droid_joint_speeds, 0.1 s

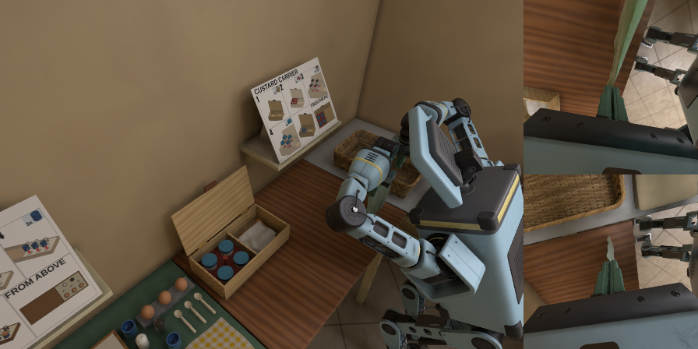R joints 156 40 -90 119 -57 97 -10, 378 -149 265, 1 0 -100, -100 0 -1, 2. L joints 149 29 -82 113 121 -99 -1, 379 86 267, 0 0 -100, -100 -1 0, 2. Torso joints 336. Base. Camera 84 1054 1141, 51 -57 -65, -75 -67 0

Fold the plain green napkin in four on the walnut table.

[-0.02, 0.00, 0.02, 0.00, -0.01, 0.01, 0.01, 1.00, 0.00, 0.00, 0.00, 0.00, 0.00, 0.00, 0.00, 1.00, 0.001, 0.000, 0.000, 0.00]
